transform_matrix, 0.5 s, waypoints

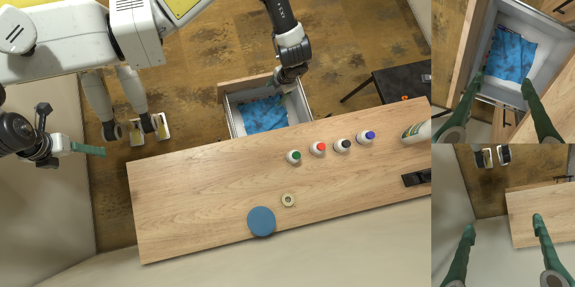R 432 33 560, 0 0 -100, 0 100 0, 124. L 258 749 288, -4 0 -100, 97 23 -4, 83. Camera 629 394 1238, -21 5 -98, 22 97 0
right matrix: -1.000 0.000 0.001 0.432 0.000 1.000 0.001 0.033 -0.001 0.001 -1.000 0.560; gripper: 0.124
left matrix: -0.231 0.972 -0.036 0.258 0.973 0.231 -0.001 0.749 0.007 -0.035 -0.999 0.288; gripper: 0.083

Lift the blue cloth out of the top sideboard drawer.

right matrix: -1.000 0.000 0.001 0.432 0.000 1.000 0.000 0.034 -0.001 0.000 -1.000 0.560
left matrix: -0.079 0.997 -0.016 0.241 0.997 0.079 0.001 0.767 0.002 -0.015 -1.000 0.174; gripper: 0.079
